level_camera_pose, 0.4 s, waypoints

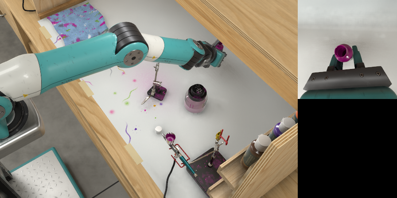R 264 926 818, 50 64 57, 75 0 -66, 28. Camera 1009, 1 83 55, 100 -1 0
R566731455550564557575500434028

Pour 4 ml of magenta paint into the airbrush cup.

R566729452550565557575500434026
